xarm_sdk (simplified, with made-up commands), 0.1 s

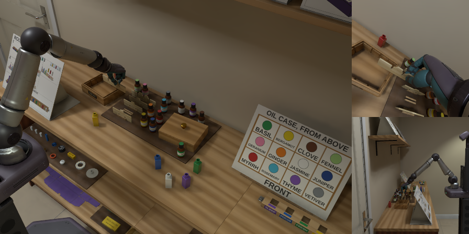R 667 41 134, 6 0 -100, 100 -6 6, 0, tips 15 40 125, 24 54 126, 7 54 126, -10 40 59, -21 40 53. Base. Camera -330 -1042 1207, 60 43 -67, 59 -80 2
arm.set_servo_cartesian([666.5, 40.9, 134.0, 176.8, -0.1, 86.6])
arm.set_gripper_position(0)
arm.move_thumb(15.0, 39.8, 124.8)
arm.move_index(24.0, 54.1, 125.7)
arm.move_middle(6.6, 54.1, 126.0)
arm.move_ring(-9.7, 40.4, 58.8)
arm.move_little(-21.3, 40.0, 53.5)
base.move(0.0, 0.0, 0.0)

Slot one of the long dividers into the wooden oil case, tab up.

arm.set_servo_cartesian([687.7, 110.2, 142.0, 176.7, 0.1, 85.1])
arm.move_thumb(16.5, 52.3, 120.5)
arm.move_index(22.3, 47.0, 122.9)
arm.move_middle(5.9, 47.6, 123.0)
arm.move_ring(-9.8, 41.0, 57.7)
arm.move_little(-21.1, 40.5, 52.4)
base.move(0.0, 0.1, 0.0)
